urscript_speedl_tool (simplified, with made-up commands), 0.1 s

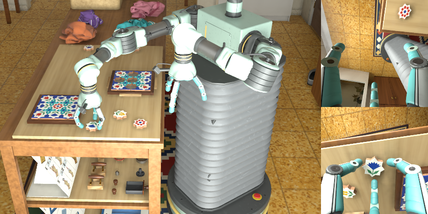R -265 980 1405, 0 100 0, -78 0 63, 66, tips 0 -40 147, 36 21 147, -36 21 147. L 82 794 1298, 0 100 0, -56 0 83, 142, tips 0 82 147, 71 -41 147, -71 -41 147. Base. Camera 1018, 1 54 84, 100 -1 0

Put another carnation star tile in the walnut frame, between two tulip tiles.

right: speedl(in_tool([-0.006, 0.005, 0.004, 0.00, 0.00, 0.00]), a=5)
right: rq_move(155)
right: set_thumb([0.000, 0.024, 0.000])
right: set_index([-0.012, -0.009, 0.000])
right: set_middle([0.021, -0.009, 0.000])
left: speedl(in_tool([-0.001, 0.003, -0.001, 0.00, 0.00, 0.00]), a=5)
left: rq_move(0)
left: set_thumb([0.000, 0.000, 0.000])
left: set_index([0.000, 0.000, 0.000])
left: set_middle([0.000, 0.000, 0.000])
set_base([0.000, 0.000, 0.00])
